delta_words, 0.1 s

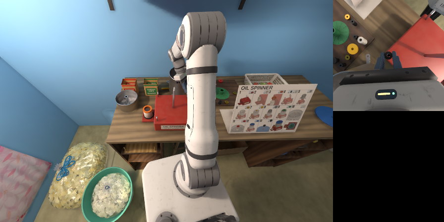R 134 529 570, 37 88 -31, -64 0 -77, 21. Base. Camera 689, 0 80 60, 100 0 0

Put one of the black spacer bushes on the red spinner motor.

R down 14 tipaway 0 close 6
